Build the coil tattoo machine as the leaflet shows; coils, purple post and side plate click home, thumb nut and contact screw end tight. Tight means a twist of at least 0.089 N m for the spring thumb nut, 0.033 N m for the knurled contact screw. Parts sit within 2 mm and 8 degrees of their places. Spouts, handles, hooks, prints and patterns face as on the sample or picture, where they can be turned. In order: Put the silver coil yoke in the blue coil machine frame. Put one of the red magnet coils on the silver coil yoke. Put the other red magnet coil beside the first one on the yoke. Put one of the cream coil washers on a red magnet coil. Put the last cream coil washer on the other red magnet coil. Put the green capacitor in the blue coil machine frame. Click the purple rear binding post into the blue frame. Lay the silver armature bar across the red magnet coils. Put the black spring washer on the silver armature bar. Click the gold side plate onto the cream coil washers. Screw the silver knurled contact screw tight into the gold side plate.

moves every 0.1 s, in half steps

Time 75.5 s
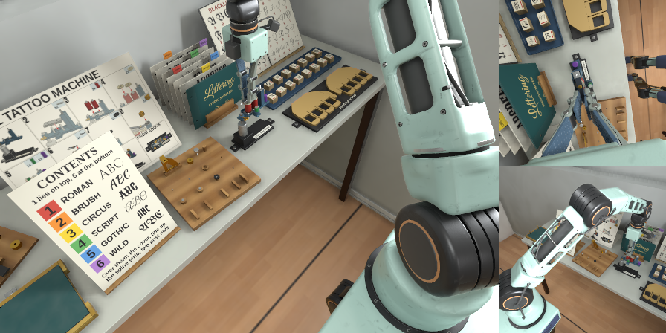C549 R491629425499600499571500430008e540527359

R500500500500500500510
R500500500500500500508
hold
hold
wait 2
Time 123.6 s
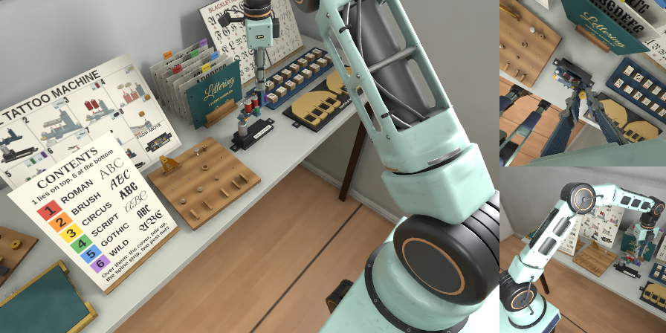C549 R500626434500600499504501600016e520529352

R499498498500602500500
R499498498500604500500
R497498499500604500500
R498498501500604500500
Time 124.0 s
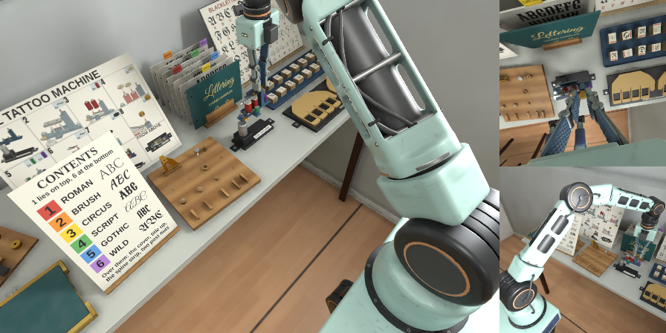C549 R499626434500600499572501570016e515531351

R500498500502598499500
R501498497502562499500
R501498497500522500500
hold
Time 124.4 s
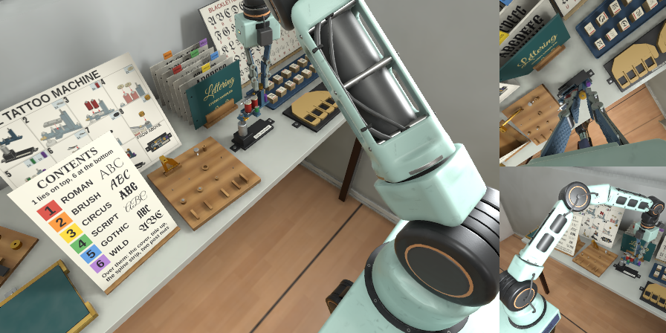C549 R499626434500600499592500539016e512532350

hold
R499498498500516500500
R499498498500528500500
R499498498500522500500
